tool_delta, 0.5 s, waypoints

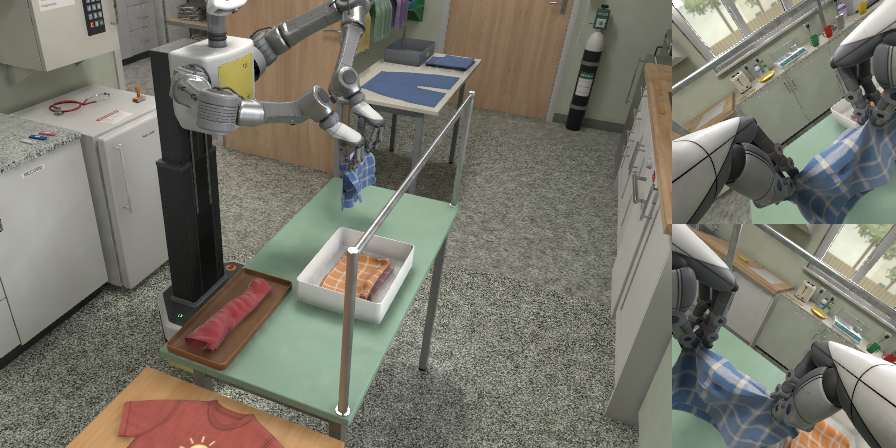R 79 769 1653, 6 100 6, 95 -4 -30, 0, tips 17 40 135, 26 52 135, 7 52 135, -12 52 132. L 138 769 1790, -1 100 -9, -87 4 48, 0, tips 17 -40 135, 27 -54 136, 6 -55 137, -11 -52 131. Base. Camera 1847, 2 51 86, 100 -4 0

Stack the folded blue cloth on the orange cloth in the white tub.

R495499501500500500500t504530487i494484493m499492496r500501500 L505499500500500500500t504469487i493517492m500512493r500500500 B500387501
